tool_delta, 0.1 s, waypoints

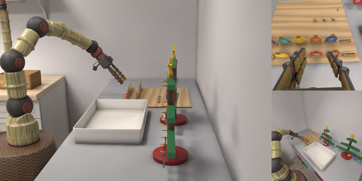R -104 443 1900, 64 77 -8, -11 -1 -99, 56. Base. Camera 1410, -1 26 97, 100 3 0

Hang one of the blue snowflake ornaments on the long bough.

R475429503501499499500 B500499501
